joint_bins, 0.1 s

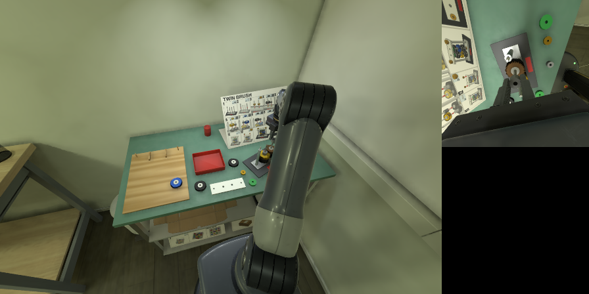R joints 32 46 65 0 69 38, 523 -288 977, 0 0 -100, -94 -33 0, 23. Torso joints 516. Base. Head -16 46. Camera 19 130 1543, 67 -19 -72, -28 -96 0

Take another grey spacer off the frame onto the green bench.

129 125 127 128 132 127 35 128 128 128 128 128 128
